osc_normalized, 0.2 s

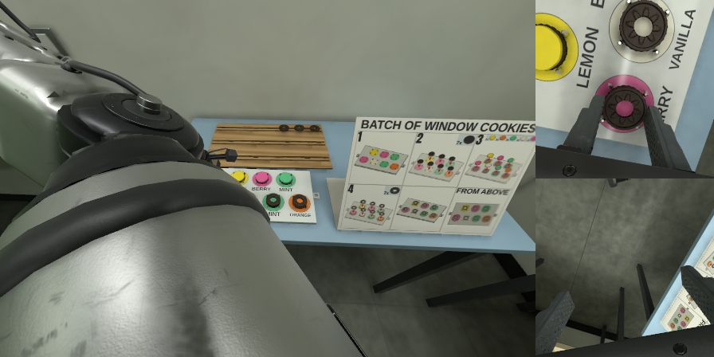R 305 -152 400, 0 0 -100, 0 100 0, 110. L 136 414 39, 16 -11 -98, -58 -82 0, 42. Base. Head 57 50. Camera 82 65 499, 35 54 -77, 84 -54 0

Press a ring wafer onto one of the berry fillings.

[0.000, 0.000, 0.000, 0.000, 0.000, 0.000, -1.00, 0.000, 0.000, 0.000, 0.000, 0.000, 0.000, 0.31, 0.000, 0.000, 0.000, 0.000, 0.000]
